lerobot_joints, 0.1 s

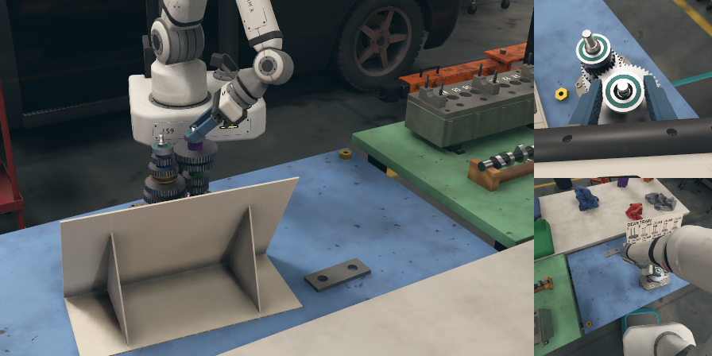R joints -22 25 121 -42 71 -30, 440 1 219, -14 -73 -67, -98 19 0, 44. Torso joints 493. Base. Camera 1887 -135 902, -86 18 -48, 19 98 2
{"j1.pos": -21.7, "j2.pos": 24.6, "j3.pos": 120.8, "j4.pos": -41.6, "j5.pos": 71.2, "j6.pos": -30.1, "grip.pos": 40, "t1.pos": 492.9, "forward.pos": 0.0, "left.pos": 0.0, "turn_left.pos": 0.0}

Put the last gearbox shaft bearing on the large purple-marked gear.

{"j1.pos": -21.7, "j2.pos": 25.8, "j3.pos": 121.1, "j4.pos": -41.9, "j5.pos": 70.1, "j6.pos": -29.1, "grip.pos": 26, "t1.pos": 492.9, "forward.pos": 0.0, "left.pos": 0.0, "turn_left.pos": 0.0}
